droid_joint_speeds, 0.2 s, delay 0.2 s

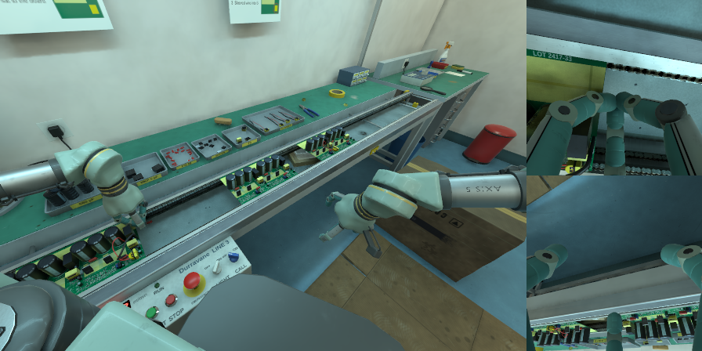R joints 104 25 -117 118 -127 62 169, 473 -23 126, 32 22 -92, -13 97 19, 100, tips 0 -58 147, 50 29 147, -50 29 147. L joints 89 98 -102 118 -125 95 1, 275 532 77, 0 0 -100, 99 16 0, 0, tips 0 9 146, 6 -2 145, -7 -3 146. Torso joints 285. Base. Head 22 42. Camera 83 54 600, 70 27 -67, 38 -93 2

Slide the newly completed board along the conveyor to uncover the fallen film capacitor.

[0.00, 0.00, 0.00, 0.00, 0.00, 0.00, 0.00, 0.29, 0.000, 0.000, 0.000, 0.000, 0.000, 0.000, 0.000, 0.000, 0.000, -0.02, 0.07, 0.01, 0.01, 0.00, -0.01, -0.05, 1.00, 0.000, 0.000, 0.000, 0.000, 0.000, 0.000, 0.000, 0.000, 0.000, 0.000, 0.000, 0.000, 0.00, 0.00, 0.00]
